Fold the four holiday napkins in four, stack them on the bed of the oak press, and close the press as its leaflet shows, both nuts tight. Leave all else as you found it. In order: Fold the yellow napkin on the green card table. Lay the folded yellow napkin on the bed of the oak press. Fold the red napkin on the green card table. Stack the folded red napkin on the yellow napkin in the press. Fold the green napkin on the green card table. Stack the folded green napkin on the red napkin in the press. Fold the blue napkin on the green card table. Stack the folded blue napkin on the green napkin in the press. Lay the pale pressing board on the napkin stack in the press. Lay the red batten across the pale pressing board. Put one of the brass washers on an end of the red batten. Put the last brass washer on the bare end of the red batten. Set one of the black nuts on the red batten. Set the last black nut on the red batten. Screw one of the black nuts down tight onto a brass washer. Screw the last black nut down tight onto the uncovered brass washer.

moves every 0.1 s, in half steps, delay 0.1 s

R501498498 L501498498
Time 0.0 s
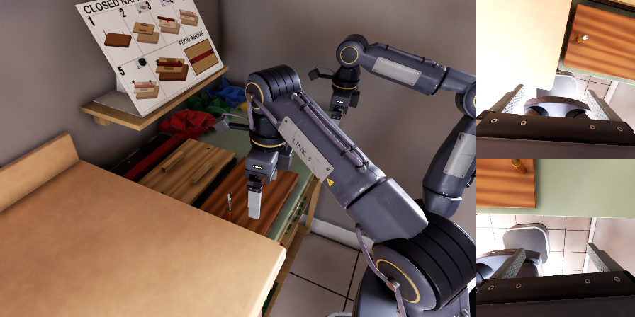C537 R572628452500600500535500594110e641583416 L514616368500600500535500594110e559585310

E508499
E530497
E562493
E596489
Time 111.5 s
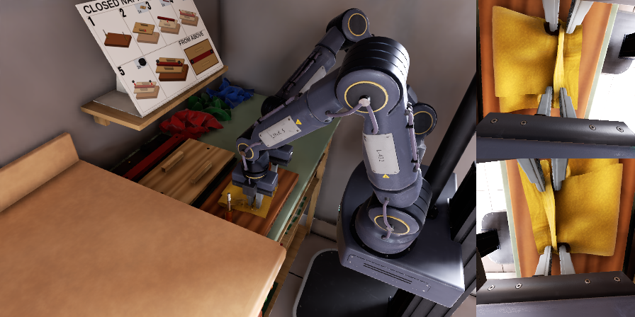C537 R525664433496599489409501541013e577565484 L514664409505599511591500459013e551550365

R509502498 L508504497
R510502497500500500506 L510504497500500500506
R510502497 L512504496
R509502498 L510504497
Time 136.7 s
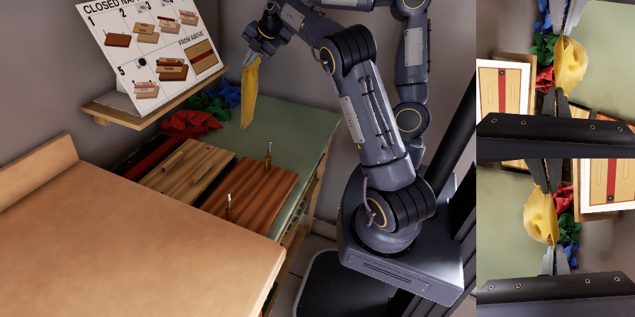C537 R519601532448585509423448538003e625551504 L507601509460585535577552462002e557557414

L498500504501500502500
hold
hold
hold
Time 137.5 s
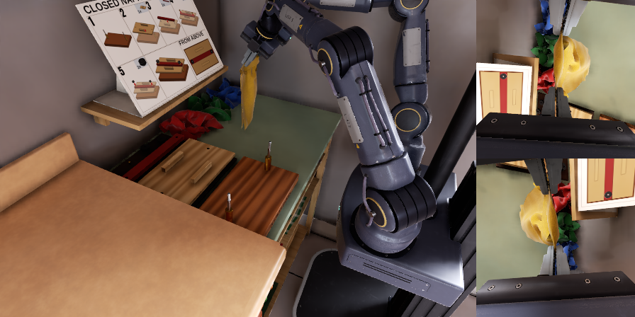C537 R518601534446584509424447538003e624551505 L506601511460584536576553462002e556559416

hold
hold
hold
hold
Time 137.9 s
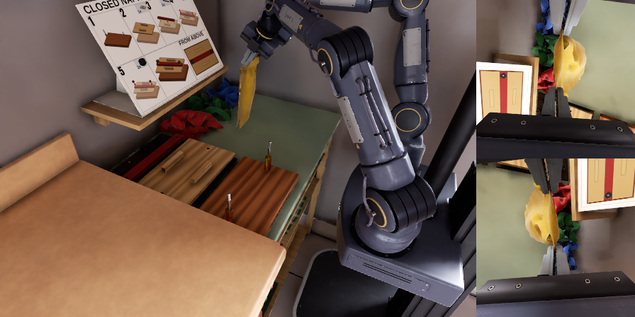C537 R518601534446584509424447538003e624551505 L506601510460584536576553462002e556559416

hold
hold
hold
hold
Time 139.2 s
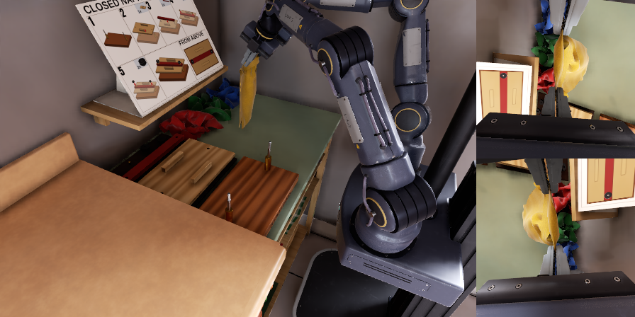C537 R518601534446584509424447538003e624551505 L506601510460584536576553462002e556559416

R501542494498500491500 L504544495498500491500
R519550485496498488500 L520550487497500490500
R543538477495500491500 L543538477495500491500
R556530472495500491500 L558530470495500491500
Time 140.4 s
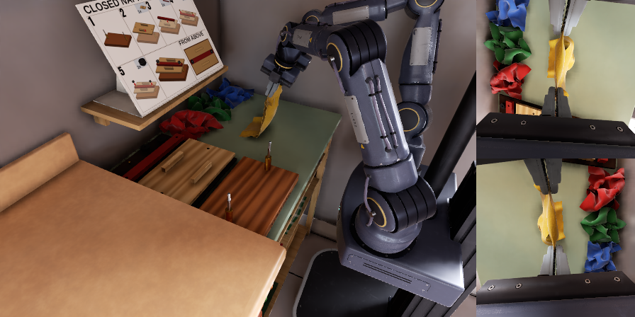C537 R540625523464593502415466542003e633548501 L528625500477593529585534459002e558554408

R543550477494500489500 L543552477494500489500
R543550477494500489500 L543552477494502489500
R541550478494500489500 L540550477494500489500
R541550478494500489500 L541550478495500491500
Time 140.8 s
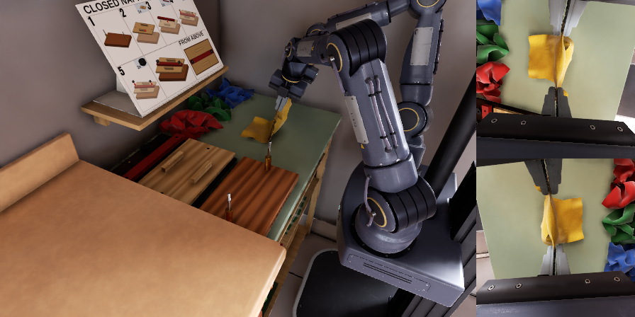C537 R548636518471596498413475543003e635548501 L537637495484596525587525457002e558554408

R541550478497500490500 L541550478495500491500
R543548477497500490500 L543550477496500488500
R543548477494500489500 L541550478496500488500
R541550478494500489500 L541550478494500489500
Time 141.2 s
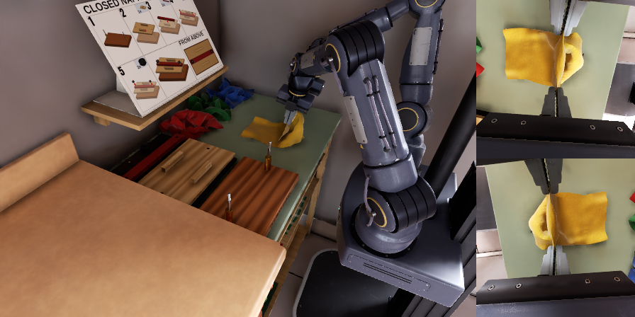C537 R557647514479598495412483544003e634549501 L545648491491597521589518457002e558554409

R541550478494500489500 L541550478494500489500
R535544480495500491500 L535544480495500491500
R529536485495500491500 L528536484495500491500
R526534485495500491500 L526534485495500491500
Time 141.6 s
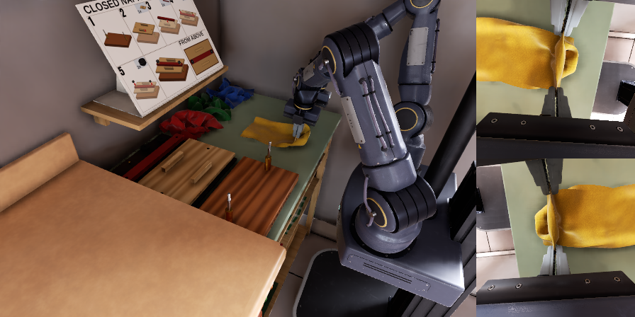C537 R565658510486598490411491544003e633550503 L554658487498598518590509457002e557556412

R526532485497500492500 L525534486495500491500
R526534485498500491500 L526534485497500492500
R523530487497500492500 L525530486497500492500
R515518491 L515518491
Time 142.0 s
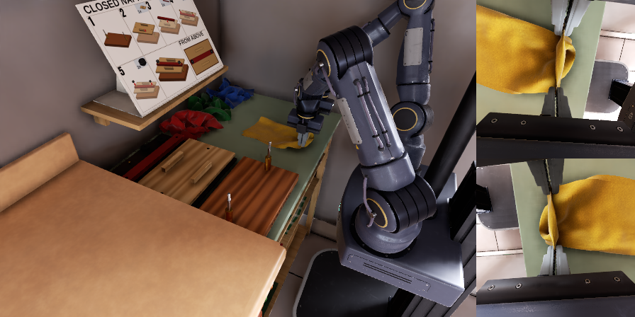C537 R571665507492599488410498544003e629551506 L559666484505599515590502456002e555559414

R508506497499500498500
hold
hold
R502502496500500500517 L504502495502502499518
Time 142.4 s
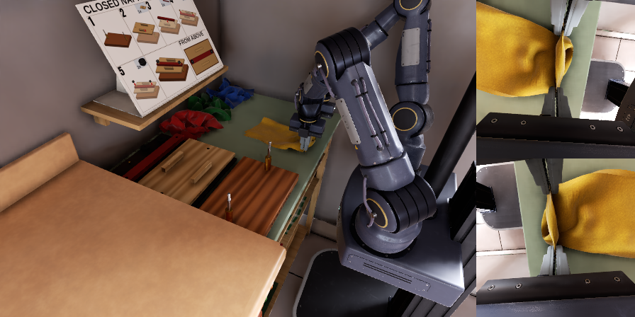C537 R573668507494599486410501544003e628552507 L561668483507599513590500456002e555560416

R505506494501500502527 L507506492500502500528
R508504491 L508504491
R509500493502500499533 L509500493500500500538
R509498493 L508498494
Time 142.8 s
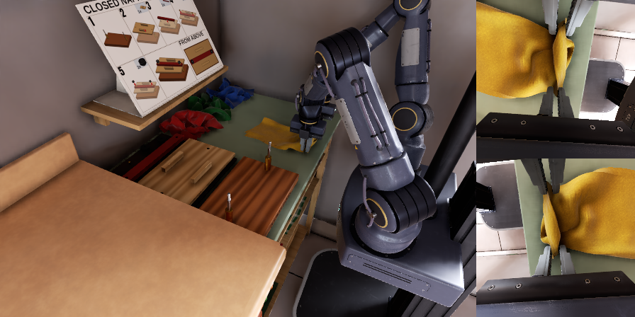C537 R573669506493599487410500544021e628552507 L562669483507599513590500455015e555560416

R508498494500500500515 L509498495500500500521
R509498495 L511498494
R509494495 L509496493
R508474494 L505476494
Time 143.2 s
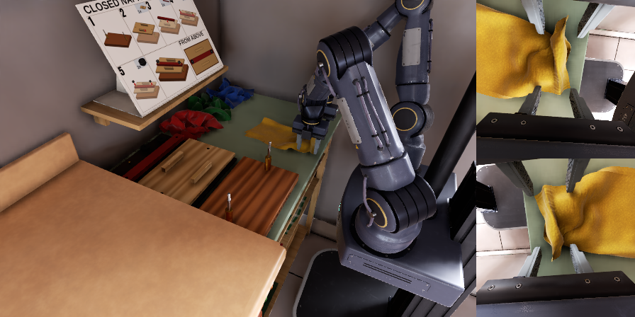C537 R575669505494599487410500544050e629551506 L564669482507599513590500456050e556559415

R504452495 L505452496
R504440495 L505438496
R498442501 L498442497
R478452527 L466452501
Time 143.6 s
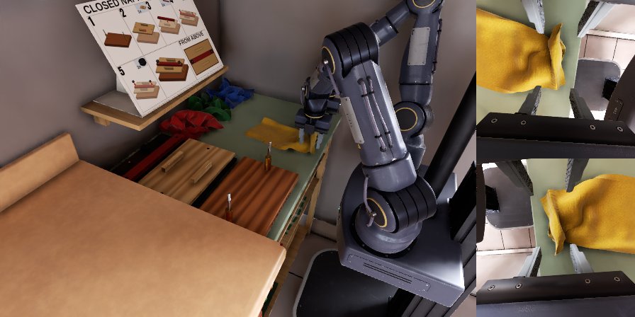C537 R576661504494599487410500544050e635548501 L565661481507599513590500456050e557556411

R455464553 L431464505
R443470567 L413470509
R444470568 L415470508
R447468566e468520537 L416470506
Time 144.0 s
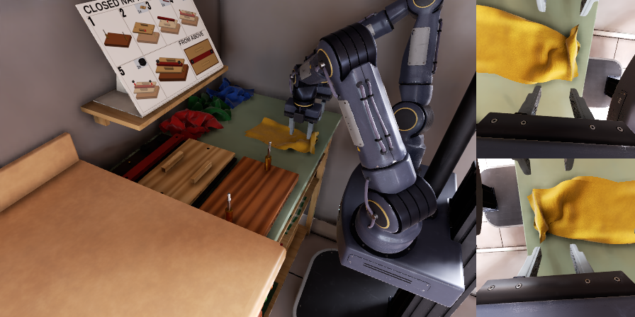C537 R568652514494599487410500544050e633549503 L552652483507599513590500456050e553556407

R449470562 L421470506501500502500
R467482539 L450482504
hold
hold
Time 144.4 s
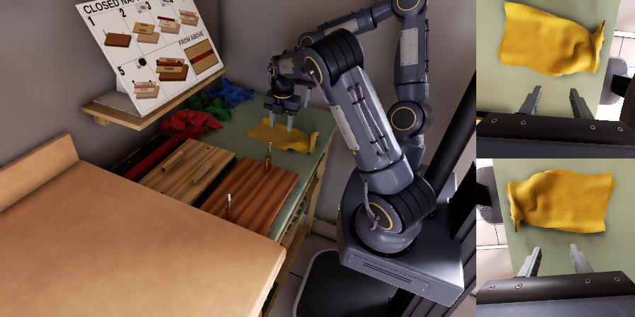C537 R558647527494599486410501544050e627553509 L537647484507599513590500455050e548558405

hold
R505502491502516499497 L494502505
R509504483500532497496 L484506512498500501500
R513504477502538496500 L479508516497500502500
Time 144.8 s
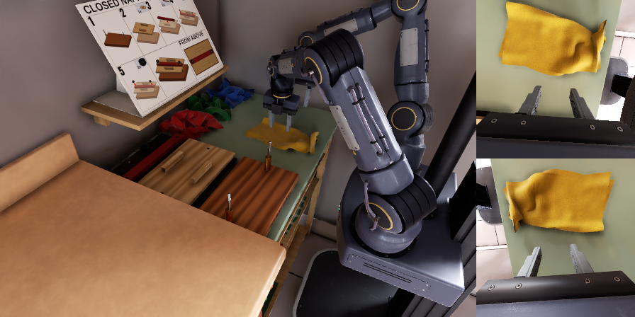C537 R558647526494599487412501548050e627553509 L537647485507599514590500455050e548558406

R513504477502538496500 L481508515497500502497
R513504477502538496500 L481506515497500502500
R513506477502538496497 L481506515497500502500
R511506479502538496500 L481508515
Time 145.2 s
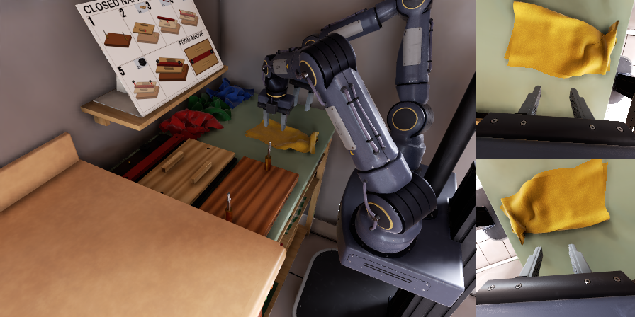C537 R561649522493599490429502570046e629551506 L532649488505599511590500455050e546562411

R511504479500540497500 L481508515498500501500
R513504477500540497500 L480508513497498502500
R513504477502538496497 L481506515497500502500
R513504477502538496500 L481506515497500502500
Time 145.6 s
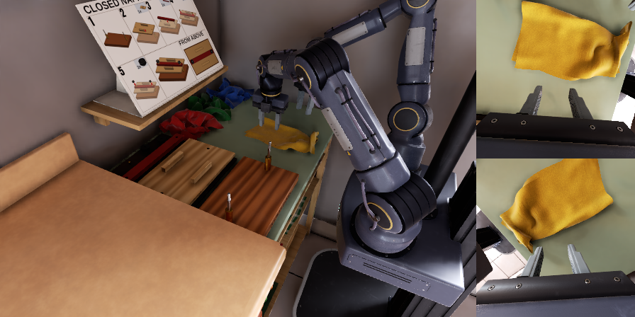C537 R563650518493600493452503588043e631549503 L528651492504600509590500456047e545566415

R513506477502538496500 L481506515497500502497
R513506477502538496500 L481506515497500502500
R513504477502540496496 L481508515
R513504477500540497500 L481508515497500502500
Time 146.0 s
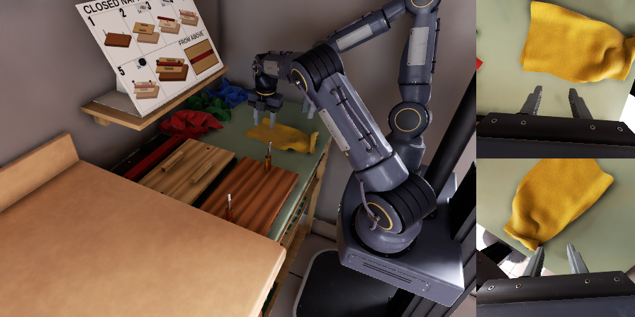C537 R566651513495600496478503598040e632548501 L524653496503600506590500456047e544570420

R513504477500538497500 L480506513
R514506479502538496500 L481506515497500502500
R513506477502538496497 L479508516
R513504477500538497500 L482508516497500502500
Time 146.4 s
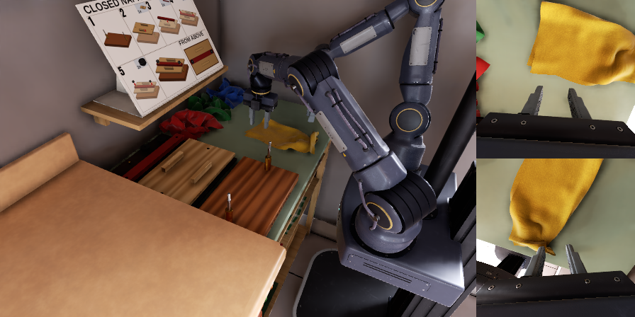C537 R568653509496600498507502600036e633547499 L519654499501600504590500456044e543575425

R513504477500540497500 L481506515497500502497
R513504477502540496500 L481506515497500502500
R513506477502538496500 L481506515
R506506478500538497500 L488508507
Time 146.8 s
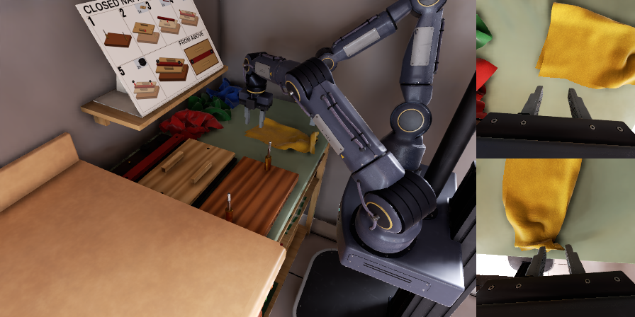C537 R571654505499600500535501594033e633547497 L515656503500600501590500456044e543582431

R500506480500538500500 L496508501500500500500
R498506481500538500500 L499508498
R498508481500538500500 L500510500
R497508480500538500500 L497510500
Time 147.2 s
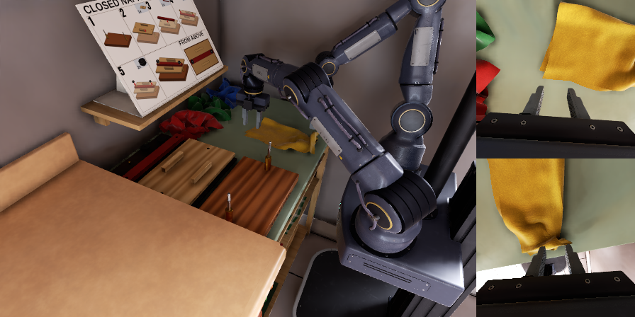C537 R571656501500600500560500580033e632547497 L514658504500600501590500456041e543585432

R498506481500538500500 L497508500
R498506481500540500500 L499508498
R498508481500540500500 L500508500
R497508480500540500500 L500510500
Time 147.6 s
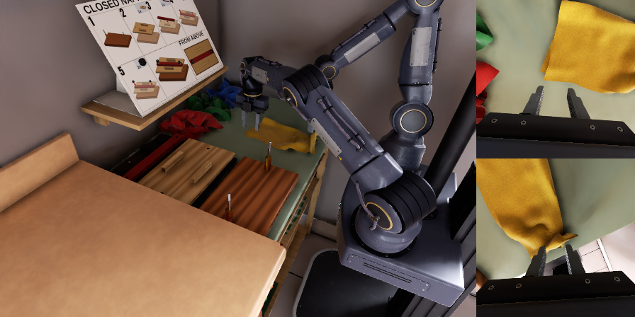C537 R571658498500600500580500560033e629547497 L513660505500600501590500456041e542586433

R497506480500538500500 L500508500
R497506480500538500500 L499508498
R498508481500538500500 L497508500
R498508481501540502500 L497510500
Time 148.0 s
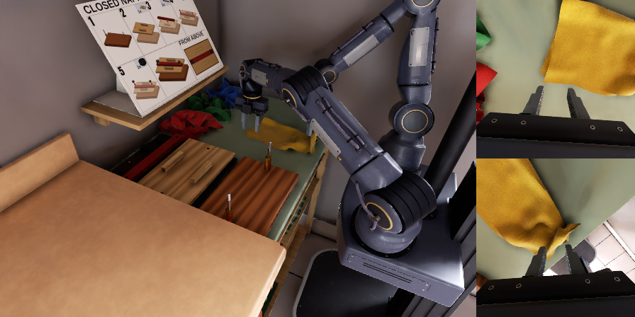C537 R570659494500600500594500535033e627546496 L513663505500600501590500456041e542587434

R498506481500540503500 L500508500
R498506481498538501500 L500508500
R498508481500538500500 L500508500
R495508481500538500500 L499510498
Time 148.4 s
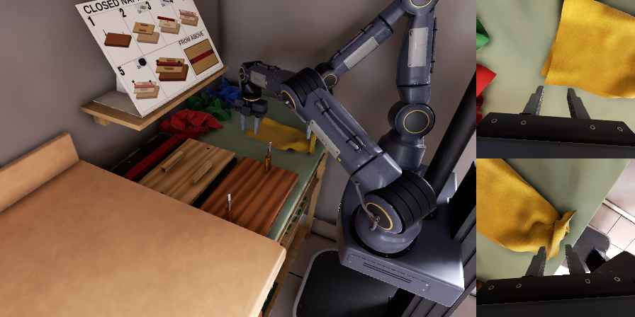C537 R569661490500600500600500507033e624546495 L512665506500600501590500456041e542589434

R497506480500538500500 L499508498
R498506481500540500500 L499508498
R498508481500538500500 L499508498
R498508481500538500500 L497510500
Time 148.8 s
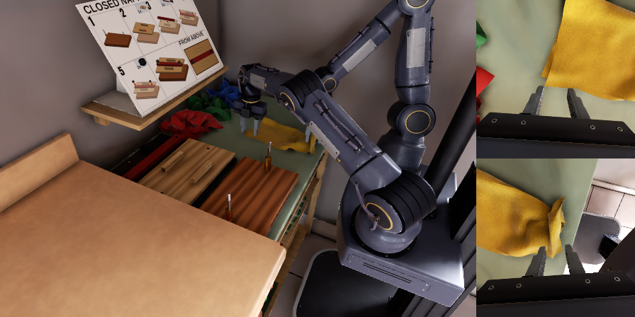C537 R569663487500600500598500479033e621546493 L512667506500600501590500456041e541590435

R498508481500536500500 L498508501
R499510488500524500500 L500508500
R501514494 L502506499
R500516497 L500506497
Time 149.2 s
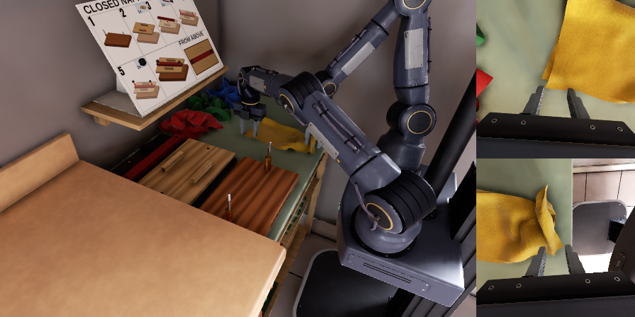C537 R568665484500600500590500456033e618546492 L511669506500600501590500456041e541592436

R500516497 L500506497
R500516500 L500506497
R502516499 L500506497
R502516499 L500504497
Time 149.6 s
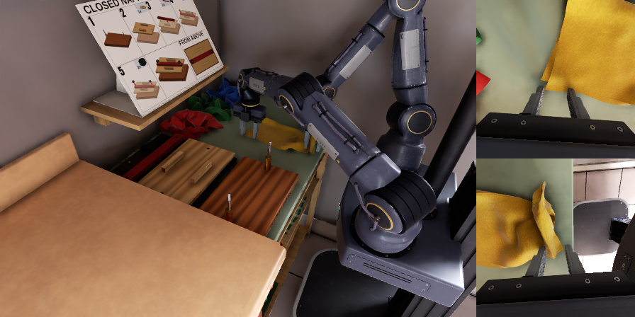C537 R568669484500600500590500456033e614547492 L511671506500600501590500456041e541593436

R500516497 L502504499
R500510497 L502502499
hold
hold
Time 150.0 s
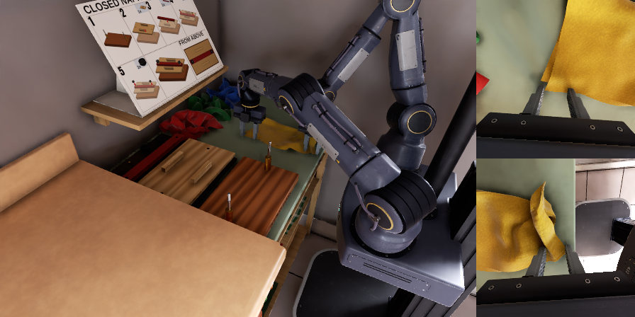C537 R568672484500600500590500456033e611548492 L511672506500600501590500456041e541593436

R502504499500500500497
hold
hold
R503502498499498498493 L502502499500500500494
